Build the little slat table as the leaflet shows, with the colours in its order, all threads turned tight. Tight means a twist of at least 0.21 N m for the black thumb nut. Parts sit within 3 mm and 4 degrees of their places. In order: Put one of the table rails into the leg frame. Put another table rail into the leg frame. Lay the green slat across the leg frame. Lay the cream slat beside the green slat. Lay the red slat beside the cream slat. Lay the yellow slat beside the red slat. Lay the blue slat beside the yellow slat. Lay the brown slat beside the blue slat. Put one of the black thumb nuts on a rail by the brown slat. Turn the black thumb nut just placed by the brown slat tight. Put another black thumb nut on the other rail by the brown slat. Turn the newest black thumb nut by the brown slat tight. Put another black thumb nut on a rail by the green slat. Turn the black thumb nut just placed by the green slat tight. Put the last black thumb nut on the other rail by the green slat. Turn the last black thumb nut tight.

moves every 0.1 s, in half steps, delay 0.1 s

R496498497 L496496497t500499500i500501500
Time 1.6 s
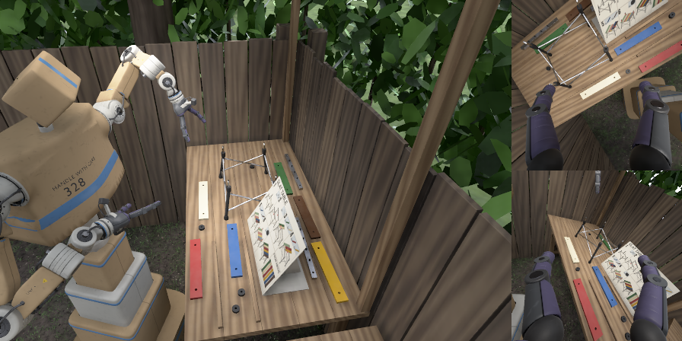C535 R400682455544522587586461467126t500426646i500574647e336695362 L433666560541591495464511407126t500575646i500426647e368603601

L496488497t500488500i500512500
L496472497t500488500i500512500e484470486
L496454497t500490500i500511500e469448476
L496438499t500493500i500511500e464440469
L496428497t500494500i500511500
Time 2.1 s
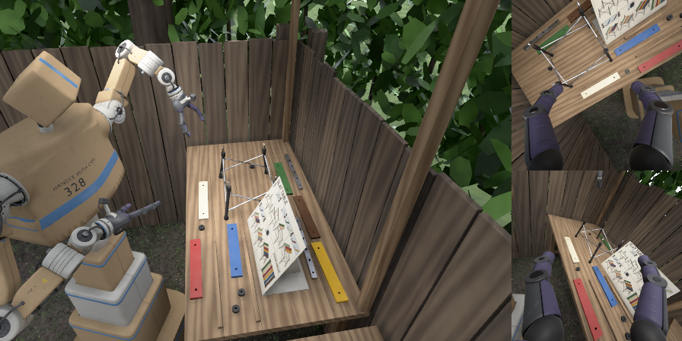C535 R400682455544522587586461467126t500426646i500574647e336695361 L433658559541591495464511407102t500560647i500442647e362594597

R498498500 L498424500t500495500i500511500
L498432500t500494500i500511500
L498442498t500493500i500511500
L496458497t500492500i500511500
L496472497t500492500i500512500
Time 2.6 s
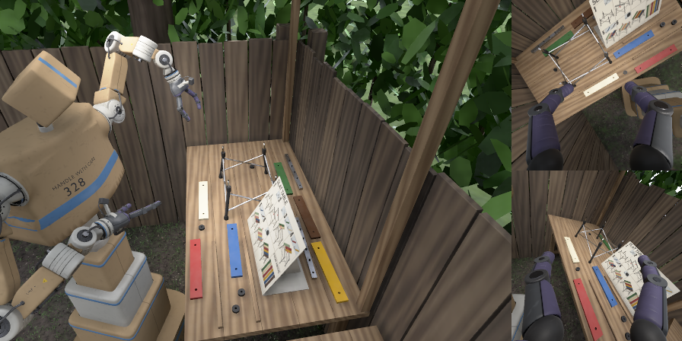C535 R400682455544522587586461467126t500426646i500574647e336695362 L433642559541591495464511407074t500549647i500459647e358586591

L496484499t500492500i500512500
L498492500t500492500i500512500
Lt500493500i500507500
Lt500489500i500506500
Lt500488500i500505500
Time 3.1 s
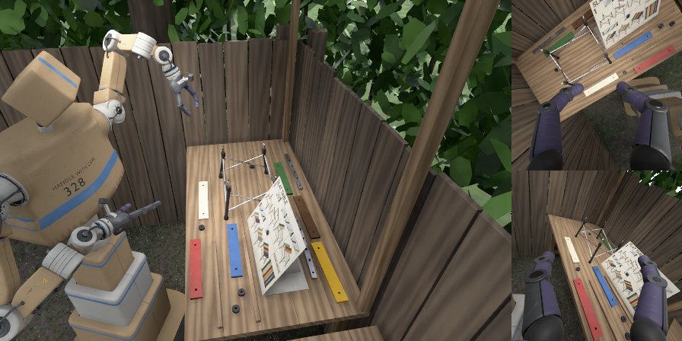C535 R400682455544522587586461467126t500426646i500574647e336695362 L433641560541591495464511407047t500536647i500473647e357585590

Lt500488500
L496496497t500491498i500515496
L494494497t500496500i500501500
Lt500499500i500497500
L494496497
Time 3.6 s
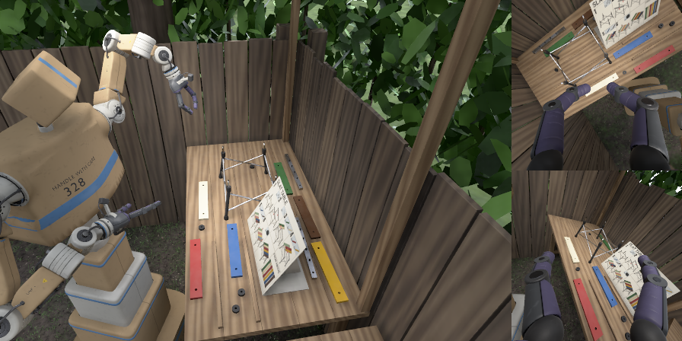C535 R400682455544522587586461467126t500426646i500574647e336695362 L433640559541591495464511407028t500524646i500480646e357585590

hold
hold
hold
B501502495
B501506486
B502511475
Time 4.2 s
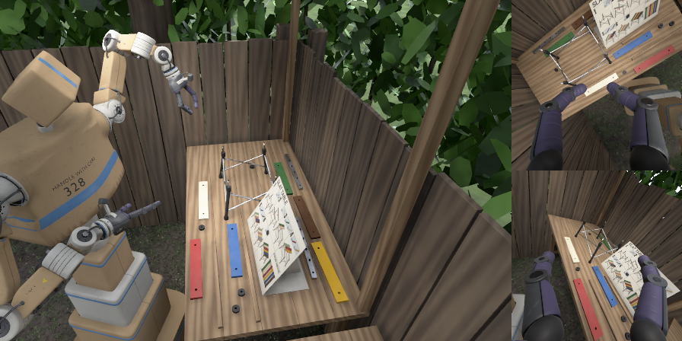C535 R400682455545522587586461466126t500426646i500574647e335695363 L434640558541591495463511408031t500524646i500477646e360585591

B504516465
B506520455
B507524447
B508527439
B508530431
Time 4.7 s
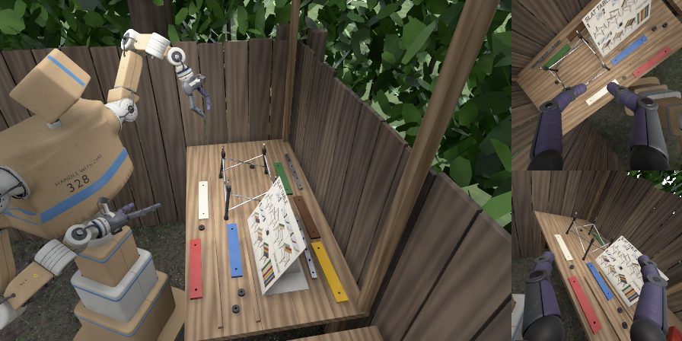C535 R403682453557522579579461453126t500426646i500574647e323695373 L451640551540591489450511414031t500524646i500477646e385585594

B509533425
B510534422
B511536418
B511537417
B511537417
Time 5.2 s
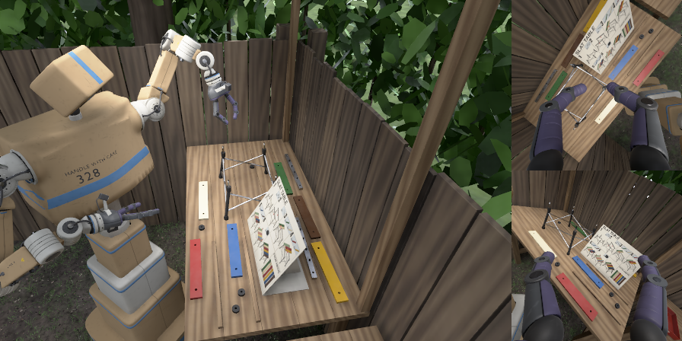C535 R405682450577522560563461433126t500426646i500574647e306695396 L479640531535591478428511431031t500524646i500476646e429585590

B511536417
B511535419
B510533424
B510533427
B508529435
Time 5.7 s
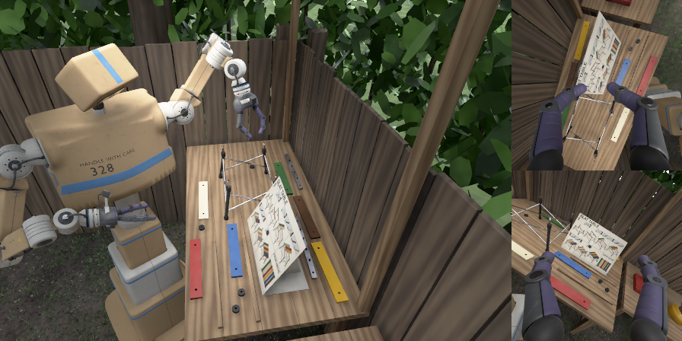C535 R407682446591522536542461418126t500426646i500574647e297695422 L501640502527591469411511455031t500524646i500476646e469585574

B507526441
B506522450
B505518460
B504514469
B502509480
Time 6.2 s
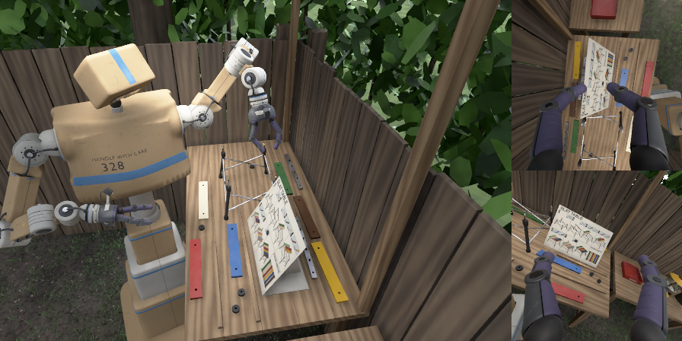C535 R408682444596522518526461411126t500426646i500574647e295695439 L511640481521591465405511472031t500524646i500476646e491585559

B501504491
hold
hold
hold
hold
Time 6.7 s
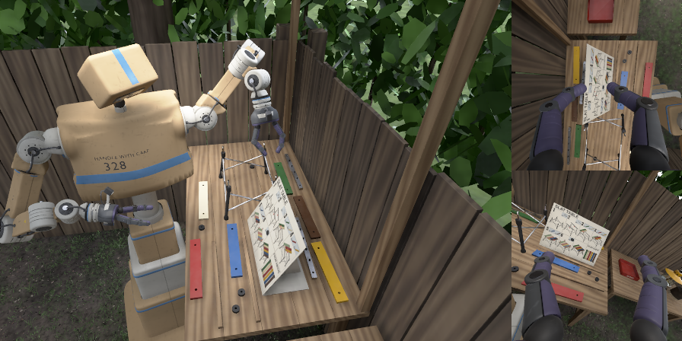C535 R408682443596522516523461411126t500426646i500574647e295695440 L512640478520591464404511475031t500524646i500476646e493585558

hold
R498502502 L498500502
R496510501e497508496 L496508501e496508499
R496520501e495518491 L496518501e494518499
R498528502e497528492 L496528501e492528499
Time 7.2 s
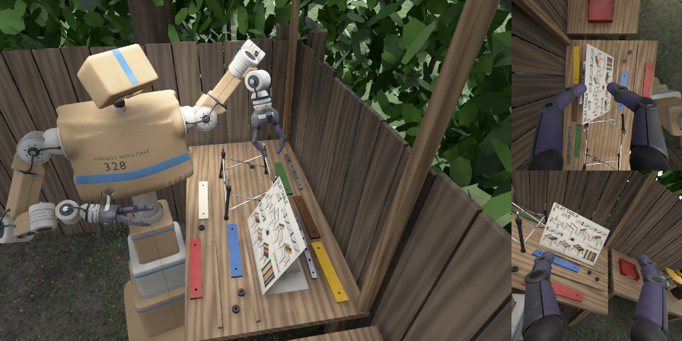C535 R408684443596522516523461411126t500426646i500574647e294697440 L512642478520591464404511475031t500524646i500476646e492587558

R498536500e497536496 L498538502e496536499
R498546502e494542499 L498546502e498542500
R498552502e494544503 L498550502e500546500
R498550502e496544503 L498550502e500544500
R498542502e496540499 L496542501e500542500
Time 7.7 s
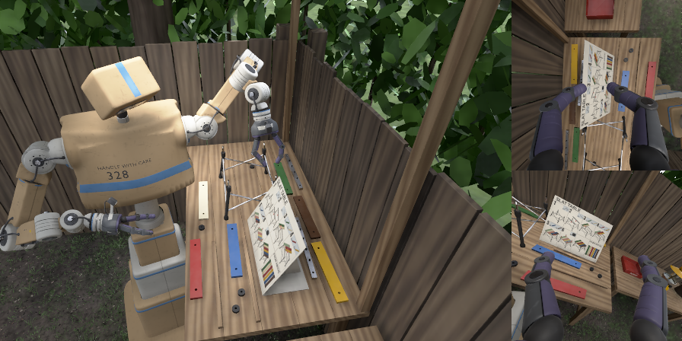C535 R408696443596522516523461411126t500426646i500574647e293708440 L512654478520591464404511475031t500524646i500476646e492597558

R498538502e499538496 L496536501e498540498
R496540501e499540496 L496538501e498540498
R496542501e498542498 L498540502e498542498
R498538502e499542496 L498538502e498540498
R498540502e501540496 L498540502e498540498
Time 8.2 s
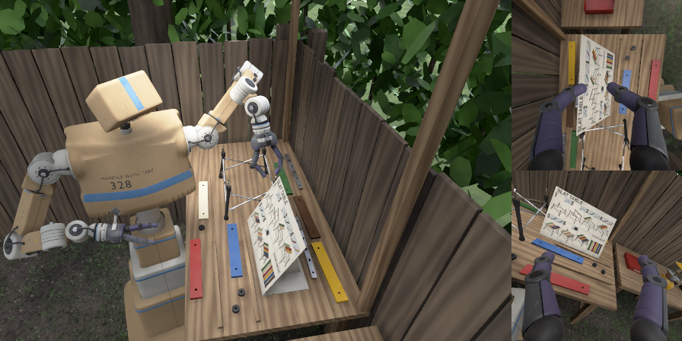C535 R408707443596522516523461411126t500426646i500574647e293718439 L512665478520591464404511475031t500524646i500476646e491608558

R498540500e499540496 L498540502e498540498
R498540500e501540496 L498538502e498540498
R498536502e501540494 L498534502e498538498
R498540502e501542496 L498540502e498542498
R498540502e499542496 L498542502e498542498
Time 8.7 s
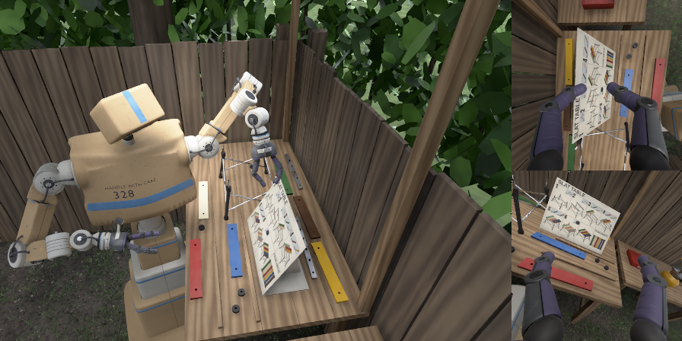C535 R408718443596522516523461411126t500426646i500574647e292729439 L512676478520591464404511475031t500524646i500476646e491619558

R498542502e499542496 L498542502e500542498
R498540502e499540496 L498538502e500540498
R498540500e501540496 L498538502e498540498
R498540500e501542496 L496540501e498542498
R498540502e501542494 L496540501e498542498
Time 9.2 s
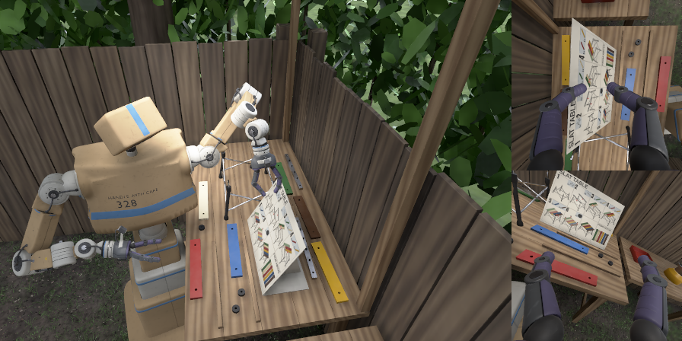C535 R408729443596522516523461411126t500426646i500574647e292740438 L512687478520591464404511475031t500524646i500476646e490630558

R498540502e499542494 L498540502e498542498
R498540502e499542494 L498538502e498542498
R498538502e501542492 L498536502e498542498
R498530502e502538486 L498530502e494538497
R498522502e502530486 L498522502e494530497
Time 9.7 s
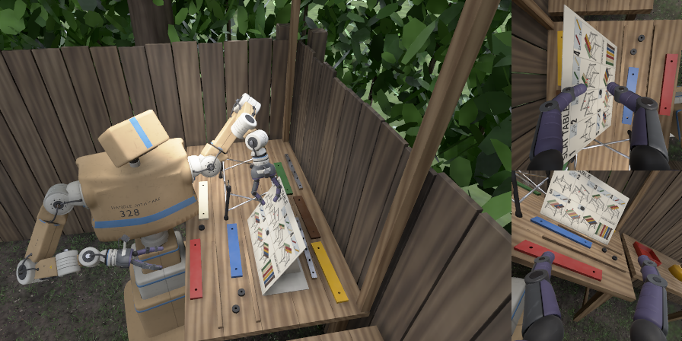C535 R408740443596522516523461411126t500426646i500574647e292750436 L512698478520591464404511475031t500524646i500476646e489641558

R498512502e501516490 L498512502e496518497
hold
hold
L517500508493500507500
L538504515486498514500
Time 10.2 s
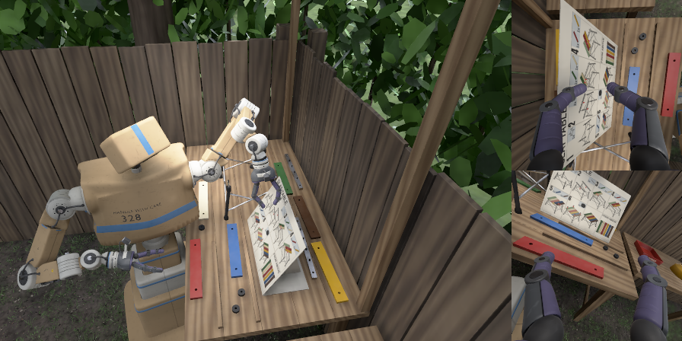C535 R408742443596522516523461411126t500426646i500574647e292752435 L512701478520591464404511475031t500524646i500476646e490645559

L565512525481496522500
L583518529477494525500
L595522531474494529500
L601528531472492529500e531552510
L597536531475494525500e518528500
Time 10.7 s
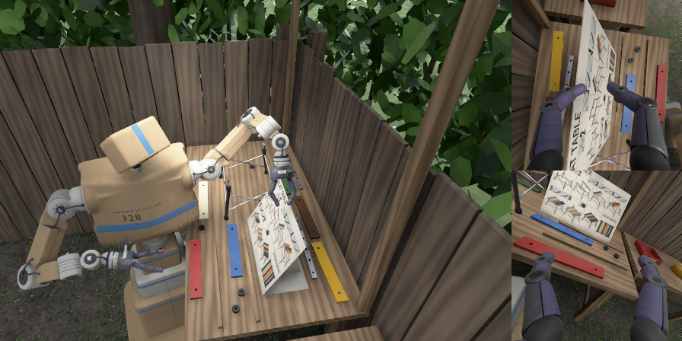C535 R408742443596522516523461411126t500426646i500574647e292752435 L532705484501584446406483472031t500524646i500476646e499661565

L587540528477496519500e515512490
L574544524484498512500e516506484
L562552520490502503500e519504480
L548566516495506493500e516506482
L540582515500510488500e517508480
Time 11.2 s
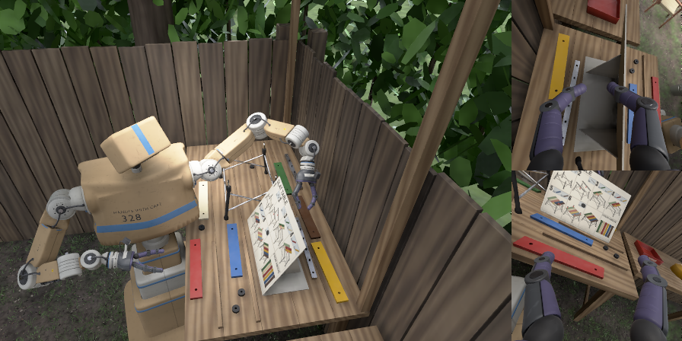C535 R408742443596522516523461411126t500426646i500574647e292752435 L552717489490574434409466475031t500524646i500476646e504663561

L526596514504512484500e517508480
R498498500 L513602512506512483500e517508480
L501600508506510483500e517508478
L495592505506510485500e518508474
L493584505506508487500e520512472
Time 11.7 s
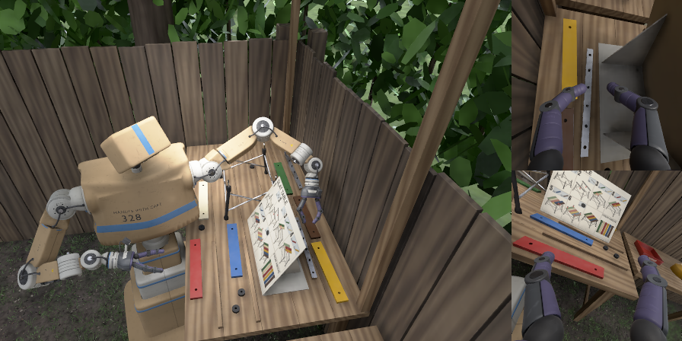C535 R408742443596522516523461411126t500426646i500574647e292752435 L557743492493578438403479484031t500524646i500476646e508665555

L492574503503506490500e520516474
L491566505503504492500e521520477
L494556503503504496500e519522478
L494546503500502498500e517522480
L496536501e514520484
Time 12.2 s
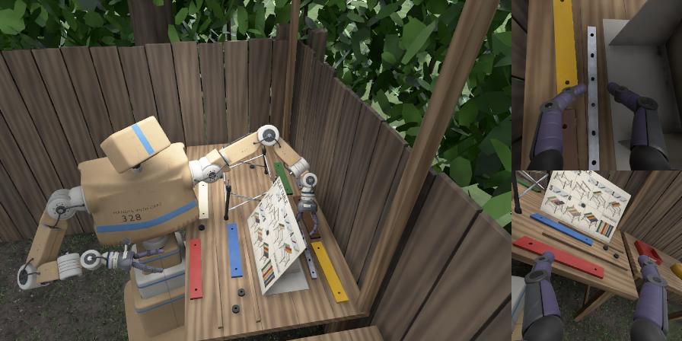C535 R408742443596522516523461411126t500426646i500574647e292752435 L556762493495580441402486489031t500524646i500476646e513670549

L496524501e512516487
L498518502e510514489
L498512502
L498506500
hold
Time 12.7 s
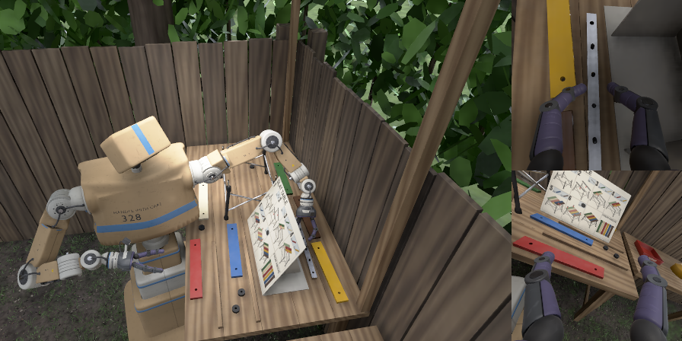C535 R408742443596522516523461411126t500426646i500574647e292752435 L556768493495580440402486489031t500524646i500476646e515672547

hold
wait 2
L498496502500502500500
L498494500
hold
hold
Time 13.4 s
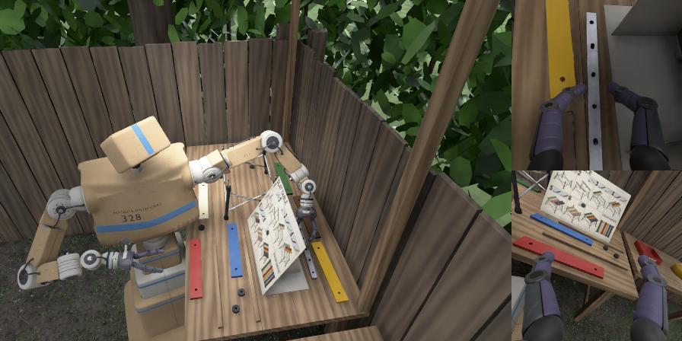C535 R408742443596522516523461411126t500426646i500574647e292752435 L556768493495580440402486490031t500524646i500476646e515673547

hold
L498506502
L500516502e508514489
L502524502e510520485
L502526502e510522485
L500524502e509524493
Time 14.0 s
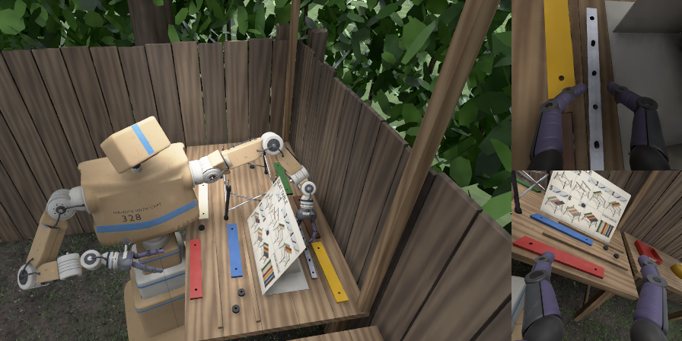C535 R408742443596522516523461411126t500426646i500574647e292752435 L556772493494580441402486490031t500524646i500476646e517676545

L500520502e507520493
L498514502e505514493
L498508502500500498500e505510495
Le503506496
Li500497501
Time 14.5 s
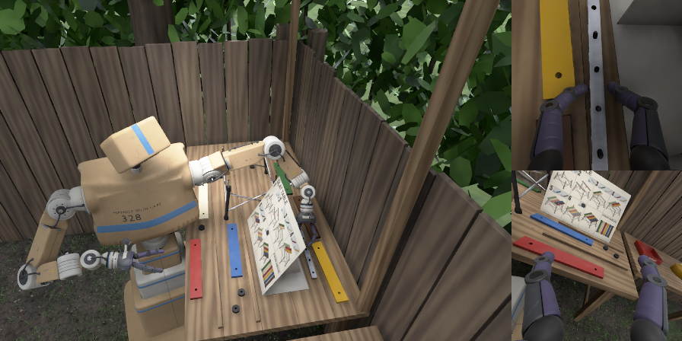C535 R408742443596522516523461411126t500426646i500574647e292752435 L556776493495580440401487490028t500524646i500479645e518679543

Li500496502
hold
L496502503i500495502
L494504501i500494502
L492506501i500494502
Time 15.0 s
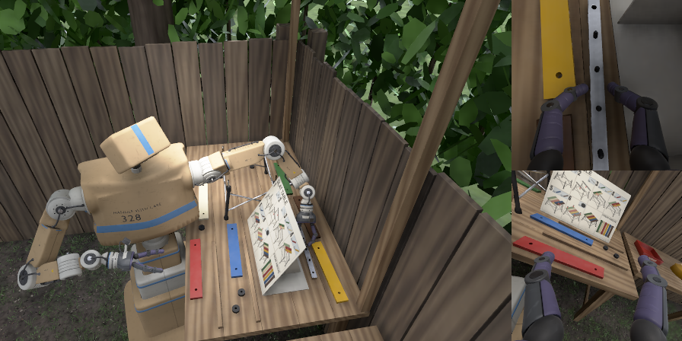C535 R408742443596522516523461411126t500426646i500574647e292752434 L556776493496580440401487490028t500524646i500479646e518679543

L492508503i500493502e503504490
L494508503
L496508503i500493502
Li500492502
hold
Li500491502
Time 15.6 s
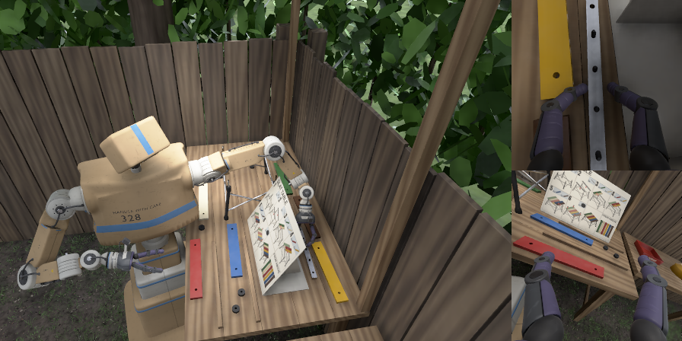C535 R408742443596522516523461411126t500426646i500574647e292752435 L556777493496580440401488490029t500524646i500479646e518678542

Lt500495500i500501501
L494506503i500503501
L490504503t500495500i500504500
Lt500495500i500497500
Lt500495500
Lt500499500i500502500
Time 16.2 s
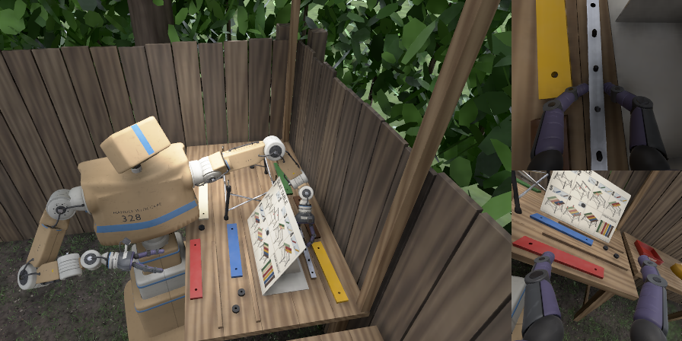C535 R408742443596522516523461411126t500426646i500574647e292752435 L555777492496580440401487490020t500516647i500480646e518678542

Lt500496498i500511497
Lt500491496i500518494
Lt500488494i500521492
Li500519493
Lt500487495
hold
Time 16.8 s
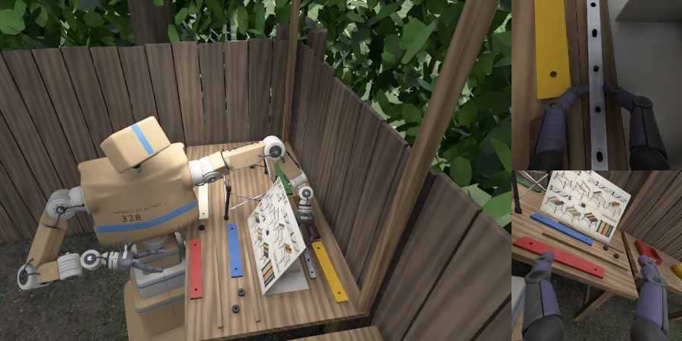C535 R408742443596522516523461411126t500426646i500574647e292752435 L555777493496580440401487490017t500517645i500483646e518678542

L496494501
L496486501
L498476502
L498468500t500492497i500513496
L498462500t500495498i500508497
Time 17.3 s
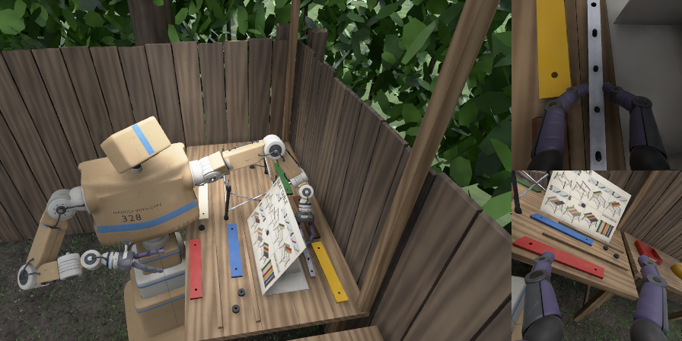C535 R408742443596522516523461411126t500426646i500574647e292752435 L555774493495580441401486490017t500516646i500482646e517675541

L500456500i500510497
L502450500t500493498i500512496
L504442501t500491497i500514495
L510424499t500490496i500516494
L513406496t500489495i500517493
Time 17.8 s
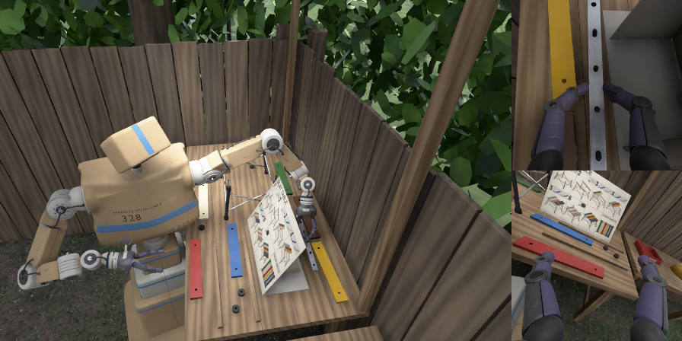C535 R408742443596522516523461411126t500426646i500574647e292752435 L556761492495580441401486490017t500516646i500482646e514666541

L515392492498502500500t500488495i500519492
L513386490498504502500
L501384490500504502500
L485386488500504502500
L473386488500504500500
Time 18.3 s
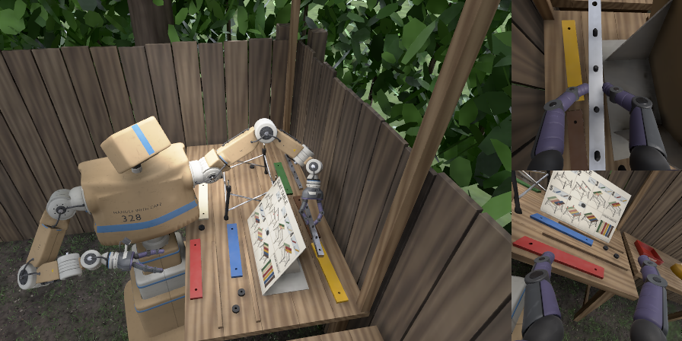C535 R408742443596522516523461411126t500426646i500574647e292752435 L558733490493580440401486492017t500516646i500482646e506653542

L467392490500504500500
L467396490
L471402492498502500500
L476418495
L482432496500502500500
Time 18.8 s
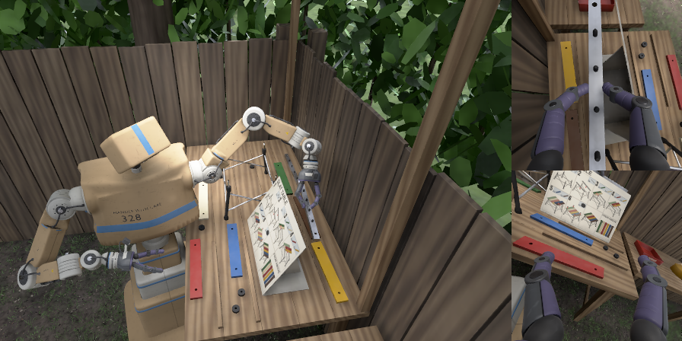C535 R408742443596522516523461411126t500426646i500574647e292752435 L551708487492580440401486494017t500516646i500482646e495642544

L488452496
L492470499
hold
L496492501
hold
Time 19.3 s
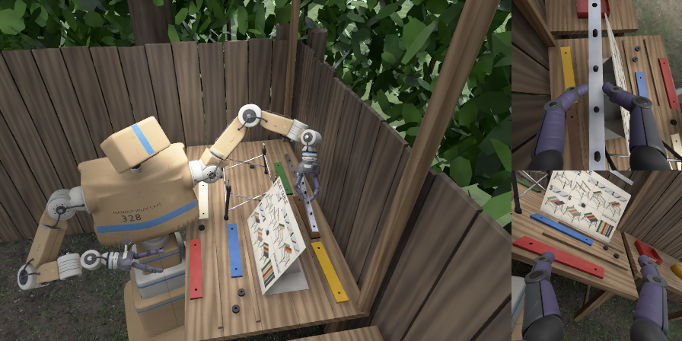C535 R408742443596522516523461411126t500426646i500574647e292752435 L549701487492580441401486495017t500516646i500482646e493641545

hold
B499500500
B492503503
B480507509
B465511516
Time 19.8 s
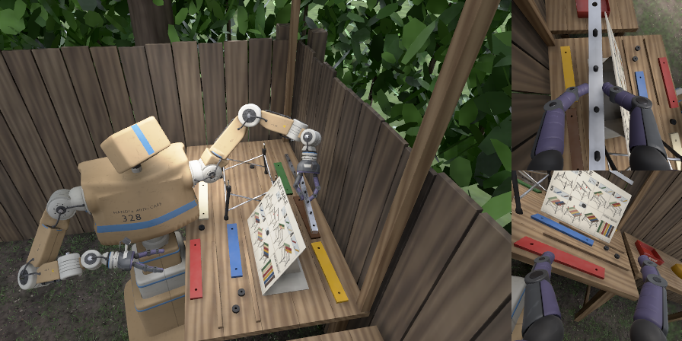C535 R409743446596522517524462411126t500426646i500574647e292752437 L549701491492580441401486494017t500516646i500482646e493641550

B453514521
B445516524
B441517526
B444516525
L499498494500500498500 B449515523
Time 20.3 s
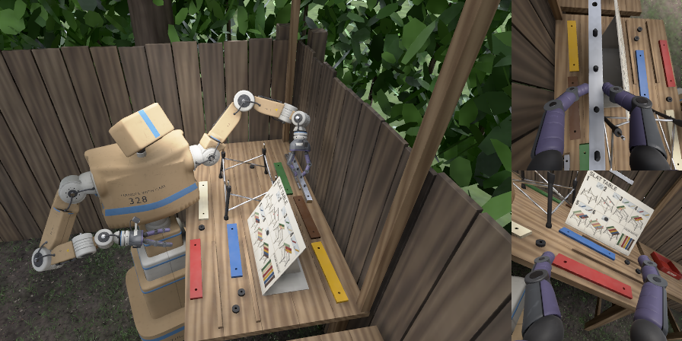C535 R410742478594522525532461413126t500426646i500574647e294752458 L546701535497580440402486485017t500516646i500482646e485641587

B459512519
B473508513
B487504506
L499496494 B490505505
B481509509
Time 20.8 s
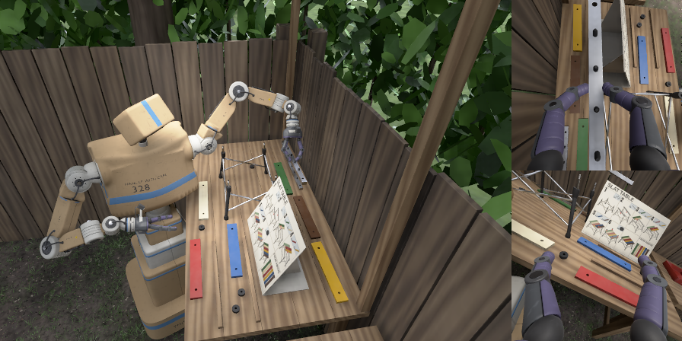C535 R409742492593522529535461415126t500426646i500574647e295752468 L543701554500580440403487481017t500516646i500482646e480640604

B467515516
B456519521
B447523526
B444524527
B447523526
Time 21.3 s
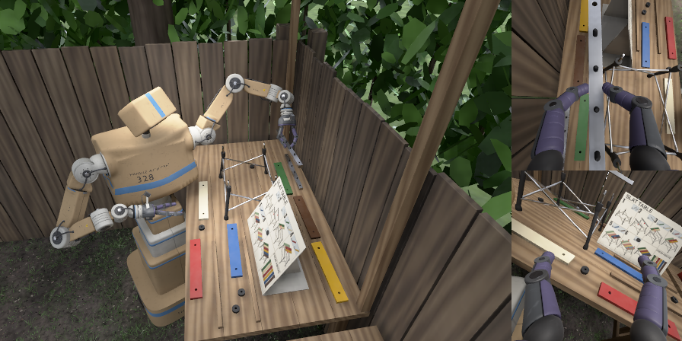C535 R410742521591522536542461418126t500426646i500574647e298752487 L539701594505580440404487474017t500516646i500482646e471640638

B452521524
B461517519
B474512513
hold
hold
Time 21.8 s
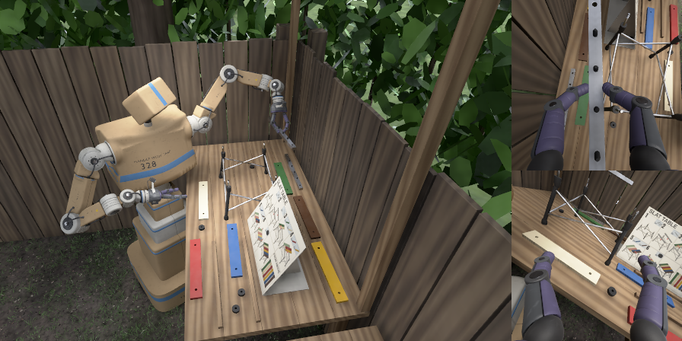C535 R409742542589522541546461421126t500426646i500574647e300752501 L533701622509580440406487468017t500516646i500482646e464640662

hold
hold
hold
hold
hold
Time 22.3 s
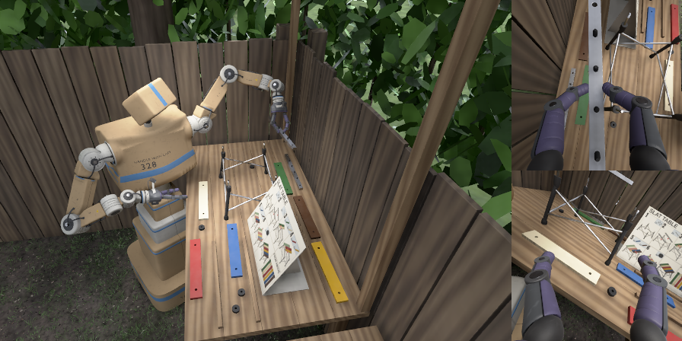C535 R410742541589522541546461420126t500426646i500574647e300752501 L534702621509580441406487468017t500516646i500482646e464640662

hold
hold
hold
L488502486500502500500t500489496i500520492
L478508469498506500500
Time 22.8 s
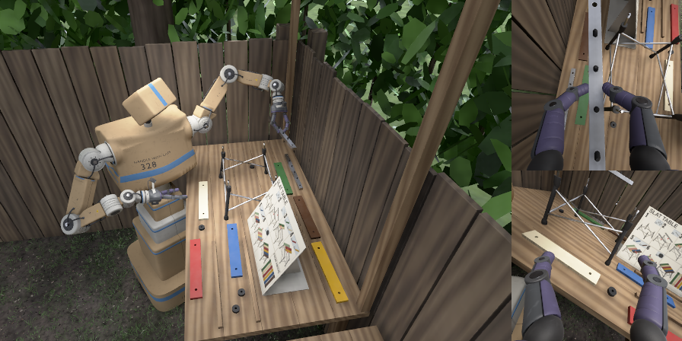C535 R410742541589522541547461420126t500426646i500574647e300752501 L533702620508580441406486469017t500516646i500483646e464640661

L469512447498508500500
L463516433498510500500
L456516418500512500500e492488485
L457514416500514498500e495496495
L456516420502514498500e503498492
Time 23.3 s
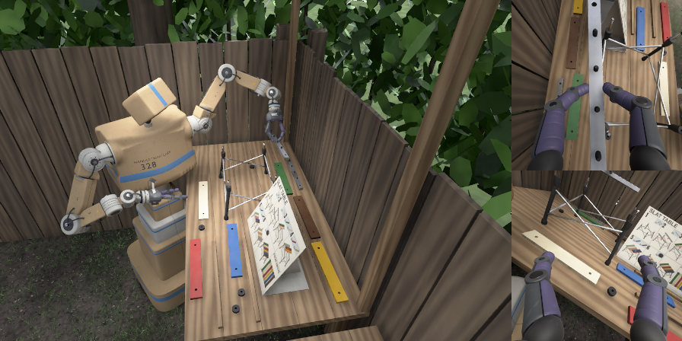C535 R410742541589522541546461420126t500426646i500574647e300752501 L524707602503580439403486478017t500516646i500483646e462637657

L463522429502512498500e510500485
L473530448500508498500e517506490
L484534472500504500500e518512500
L491526489500502500500e517512506
L494514497e511510508
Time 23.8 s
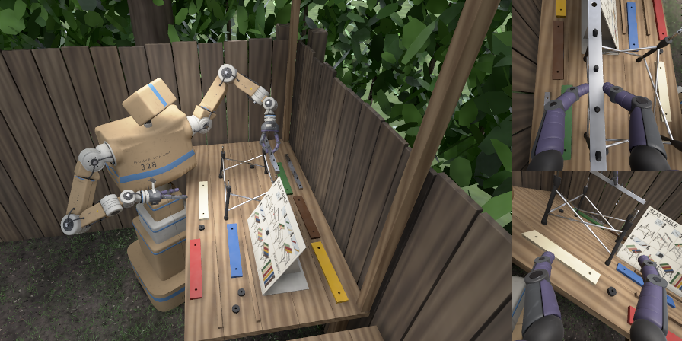C535 R410742541589522541547461420126t500426646i500574647e300752501 L518715590499580441402487484017t500516646i500483646e465638656

L496502499
hold
L498496502
hold
hold
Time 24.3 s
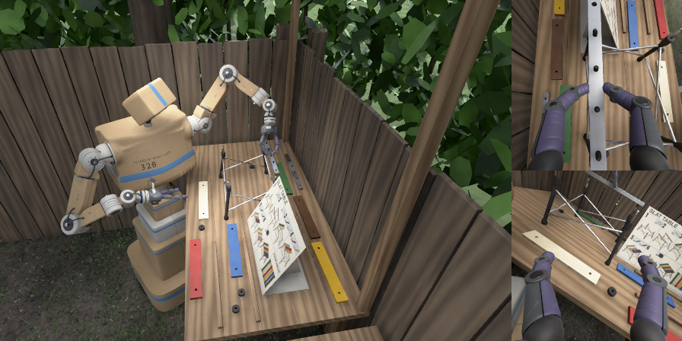C535 R410742541589522541547461420126t500426646i500574647e300752501 L518716590499580440402487484017t500516646i500483646e466639656

hold
L498498500
L498502500500500498500
L498504500501500496500e503506506
L496504499501498496500e503506510
L496504499501498496500e503506508
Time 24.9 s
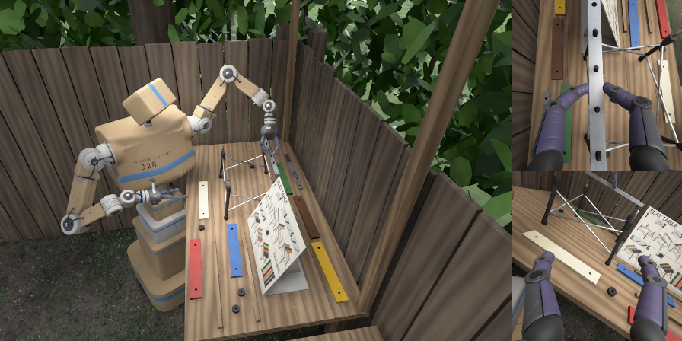C535 R410742541589522541547461420126t500426646i500574647e300752501 L518717590500580441402489484017t500516646i500483646e466640658

L498504500503500496500e503506504
L498506500e505508505
L498506502500500498500e507508507
L498506502e507508505
L496508501e508506501
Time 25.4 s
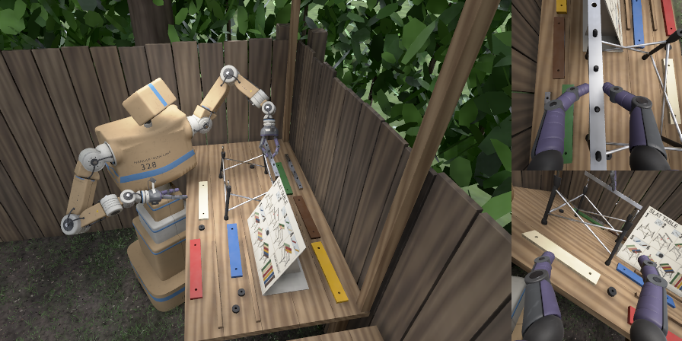C535 R410742541589522541547461420126t500426646i500574647e300752501 L519720590502581441402491484017t500516646i500483646e467642660

L496508499e508506499
L498506500
L498508500
L496508501
L496508501
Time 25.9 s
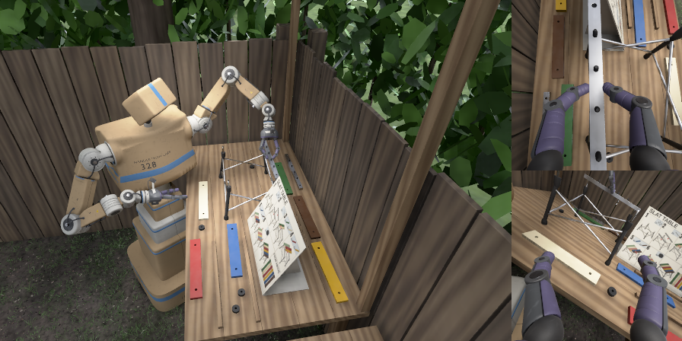C535 R410742541589522541547461420126t500426646i500574647e300752501 L519723590502581441402491484017t500516646i500483646e469643660

L498506500
L498508500
L496508499
L496508501
L498506502
